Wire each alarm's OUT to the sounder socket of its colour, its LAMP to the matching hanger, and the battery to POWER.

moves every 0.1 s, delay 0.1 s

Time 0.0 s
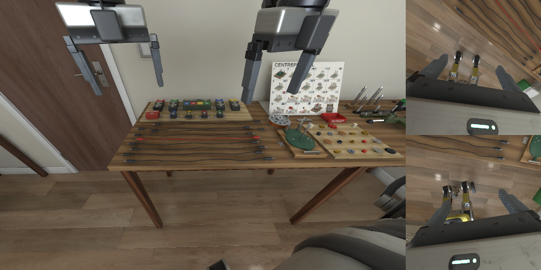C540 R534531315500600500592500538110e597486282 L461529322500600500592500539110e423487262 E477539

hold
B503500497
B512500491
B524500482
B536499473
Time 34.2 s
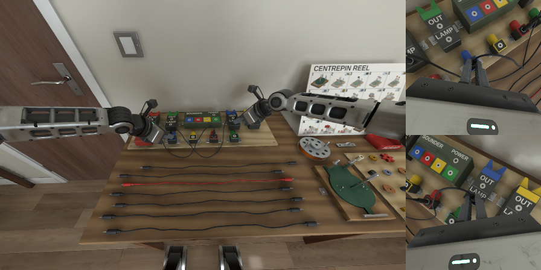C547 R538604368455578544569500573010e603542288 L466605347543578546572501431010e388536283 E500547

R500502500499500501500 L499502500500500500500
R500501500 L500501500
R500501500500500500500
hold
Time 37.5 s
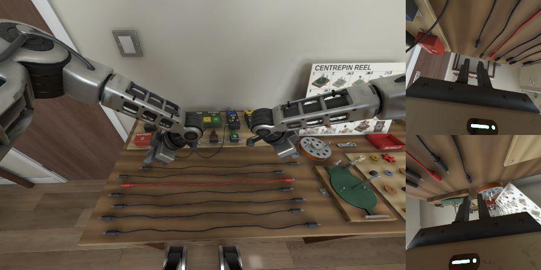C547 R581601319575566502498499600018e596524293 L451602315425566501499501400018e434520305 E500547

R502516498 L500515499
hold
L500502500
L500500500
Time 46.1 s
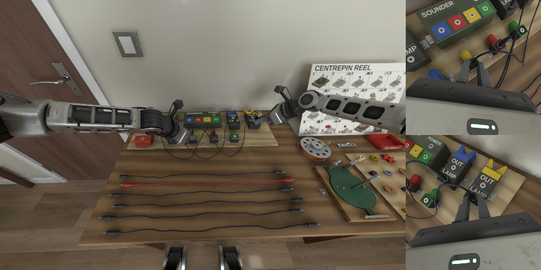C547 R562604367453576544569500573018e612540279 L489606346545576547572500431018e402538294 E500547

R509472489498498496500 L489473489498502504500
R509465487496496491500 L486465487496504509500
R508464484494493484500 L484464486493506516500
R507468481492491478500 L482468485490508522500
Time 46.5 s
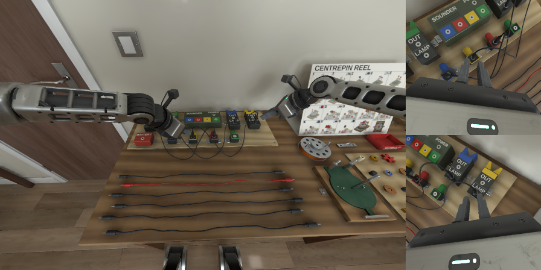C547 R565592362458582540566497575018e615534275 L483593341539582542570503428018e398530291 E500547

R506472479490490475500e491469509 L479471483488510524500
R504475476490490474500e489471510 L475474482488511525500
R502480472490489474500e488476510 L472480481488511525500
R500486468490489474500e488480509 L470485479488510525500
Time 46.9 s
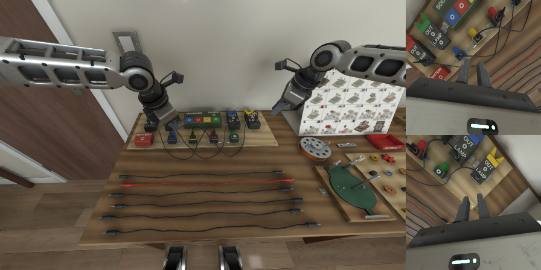C547 R568580353486596524551486585018e612522278 L474581334513596524555513418018e402515292 E500547

R498493466490490475500e487483510 L467492477488510525500
R497500463490490475500e485486512 L464499476488510525500
R496508461490490474500e484489513 L462507476488510525500
R496515460490490474500e481493516 L461513475489510525500
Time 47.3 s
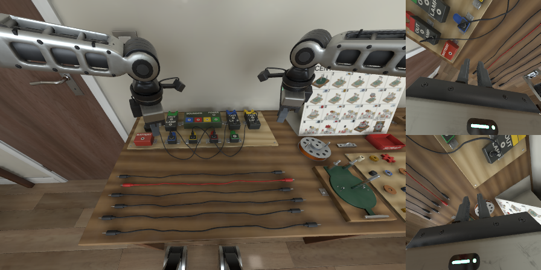C547 R567578338520597510532484593018e607515282 L459579324480598508537515408018e406508292 E500547

R495522459490490475500e476497520 L461521474489510525500
R495527460490490475500e471502524 L463527475489509525500
R495533463490490475500e464510528 L466532477488509525500
R496538466490490476500 L469536479489510524500e526519518
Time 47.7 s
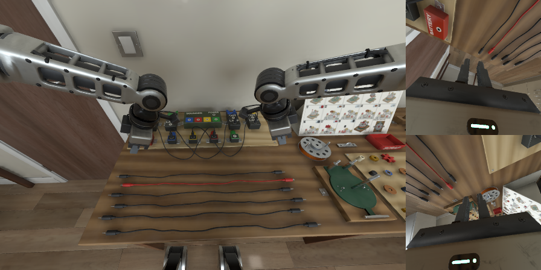C547 R565588321554584503512489599018e597514290 L443588314446584499519510402018e410509295 E500547

R497537472492491479500 L476536483490509521500
R498534479494492483500 L484533487492507517500
R499528487496496490500 L491528491495504510500
R499522492498499496500 L496521494
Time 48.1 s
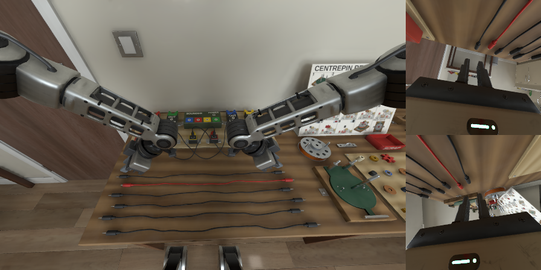C547 R563603310576565503498499600018e581523301 L434603307424565496505500400018e421519302 E500547

R500513496 L499512497
R500505499
L500501500
hold
R500500500
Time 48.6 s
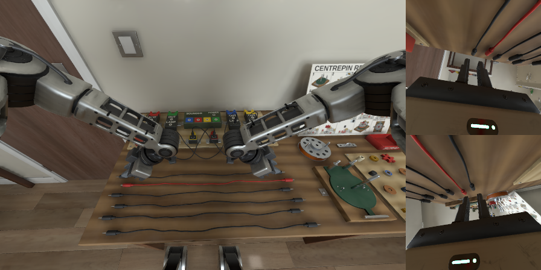C547 R563608309577564502498500600018e578528302 L433608306424564496505500400018e422523303 E500547

R503505500 L497505500500501500500
R508511501 L492511500501502500500
R511515501 L489515500
R510515501 L490515500500501500500
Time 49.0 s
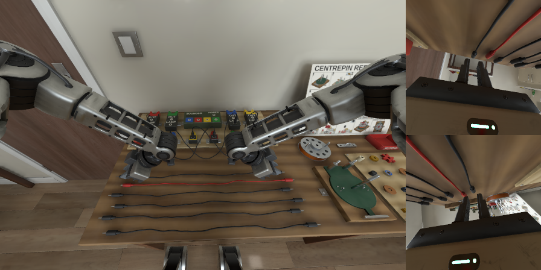C547 R566611309577564502498500600018e579529302 L431611306424564498503500400018e422525303 E500547

R508512500 L492512500e492513498
R506509500 L494509500e489513497
R504505500 L496505500
hold
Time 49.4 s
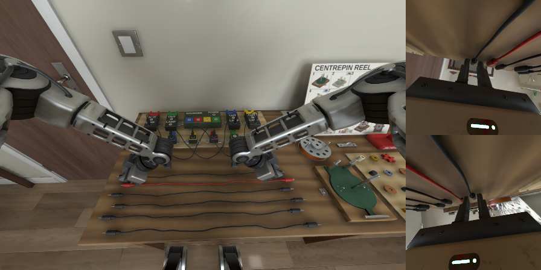C547 R569615309577564502498500600018e580532301 L428615306423564498503500400018e419530302 E500547

hold
hold
R499500500500501500482 L500500500500500500482
hold
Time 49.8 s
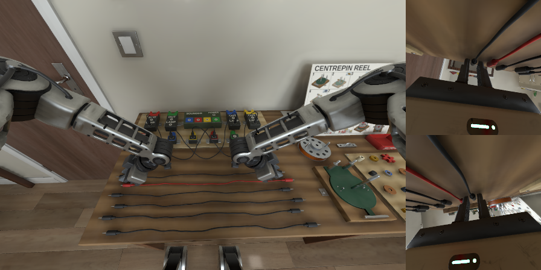C547 R569616309577564502498500600017e580532301 L428616306423564498503500400018e418530302 E500547

R500500500
hold
hold
R498494501500500502500 L502493501501499498500
R496487502501501504500 L504484502502498496500
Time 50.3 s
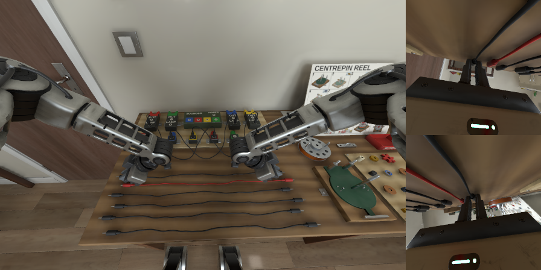C547 R569616309577564501499500600010e580533301 L428616306423564498503500400010e418530302 E500547

R492479504504504510500 L508474504505496490500
R488474505507507517500 L512468505507493484500
R484471506508509522500 L516465507509491479500
R482472507508510524500e531478479 L518466510510490477500
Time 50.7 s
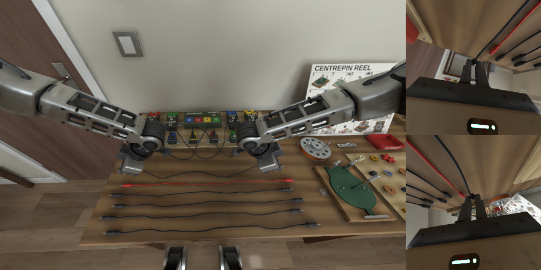C547 R565606311563578502506493600010e587526298 L432604308437577498511507401010e410522298 E500547

R480475510509510524500 L520469513511490477500
R479477512509510524500 L521473514511490477500
R479480513509510524500 L523476517510490476500e477493478
R478483514509510524500 L523479520510490476500e481496481
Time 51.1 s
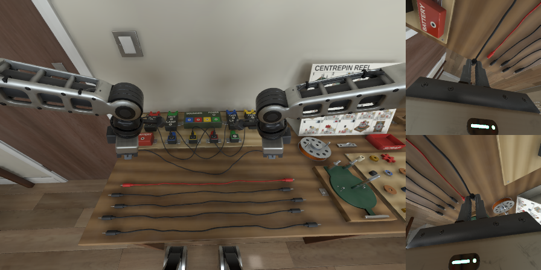C547 R556595315533594506525485596010e600518289 L441591313467594505530515406010e397514288 E500547

R477486516509510524500 L523483524511490477500
R477488518509510524500 L523486527511490477500
R478490520510510524500 L522489530511491476500
R479492522510509525500 L521490534511491476500
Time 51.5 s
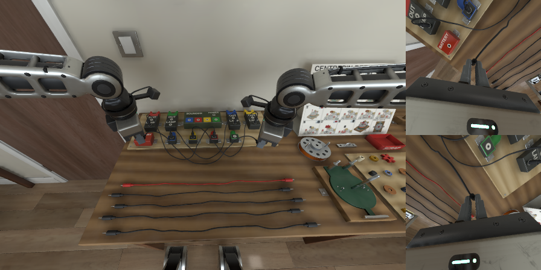C547 R548590321504599515542485590010e609520282 L449585322495599515546516413010e390515281 E500547

R480494523509509525500 L519492538511490476500
R482495526509510524500 L518494542511490476500
R484497528509510524500e509512490 L515497547511490476500e498512500
R486498530509509524500e508512491 L512498550511490477500
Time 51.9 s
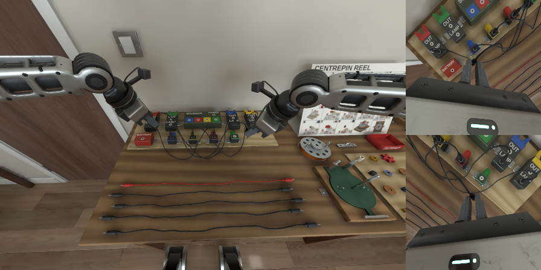C547 R538587333469589532561492579010e614525276 L459581340529589534565508424010e386520278 E500547

R490499529507507519500 L508499549508493483500
R493500526505505511500 L505500545505496489500
R496500520503502505500 L502501535503498495500
R498500513 L501501524
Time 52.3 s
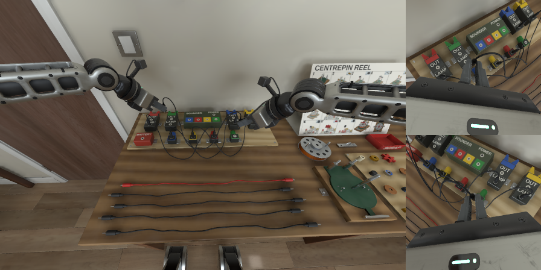C547 R534586344453577544569500573010e615529275 L462580360544577546572499431010e388525282 E500547

R499500506500500500500 L501500513
R500500502
L500501500500500500500
hold
L499500500
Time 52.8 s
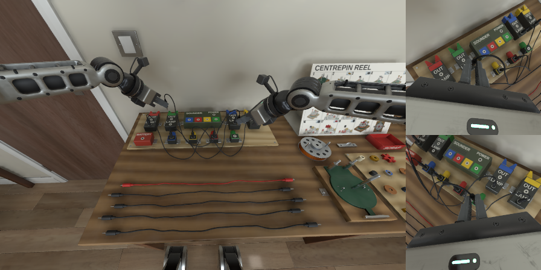C547 R534586347453576544569500573010e614530277 L462580365544577547572500431010e391526285 E500547

hold
R500502500 L500502500
R501507500 L499509500
R502514500 L499519500
R501520500500500501500 L499527500
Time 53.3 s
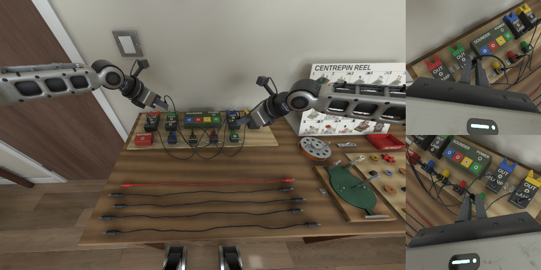C547 R534588347453576544569500573010e614530277 L462583365544577547572500431010e391527285 E500547

R500523500 L500531499e503511504
R500523500 L500530500e504508505
R500519500 L500525500e504508503
R500514500 L500519500
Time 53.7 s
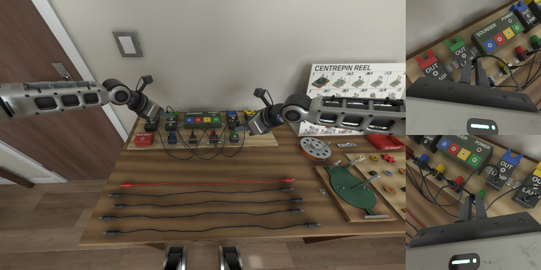C547 R535597347452576544569501573010e613534277 L462595365544577546572500431010e392531287 E500547

R500510500 L500513500
R500507500 L500509499
R500506500 L500507500
R500506500 L500507500
